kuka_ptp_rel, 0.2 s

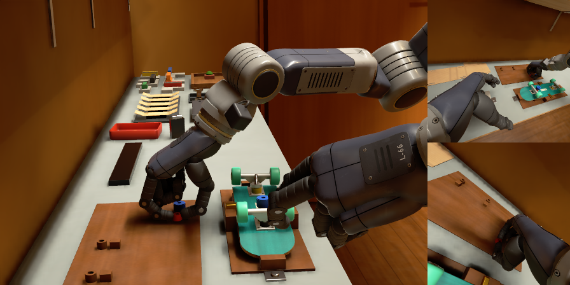R joints 26 49 -68 73 25 -62 33, 612 -104 0, 0 0 -100, 99 14 0, 2, tips 17 34 106, 18 58 107, 7 44 65, -9 40 58, -21 41 52. L joints -64 -12 80 125 50 -78 22, 411 154 121, 10 -70 -71, -99 -14 0, 92, tips 15 7 124, 24 -100 125, 7 -100 126, -10 -40 66, -22 -39 59. Torso joints 559. Base. Camera 466 702 331, 11 -96 -26, -99 -10 -3

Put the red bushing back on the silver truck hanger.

R: PTP_REL {A1 0.02, A2 0.58, A3 0.47, A4 0.89, A5 0.43, A6 -1.25, A7 -0.10}
R: GRIP(0.0)
R: SET_little({little_x -0.6, little_y 0.8, little_z -1.0})
L: GRIP(92.5)
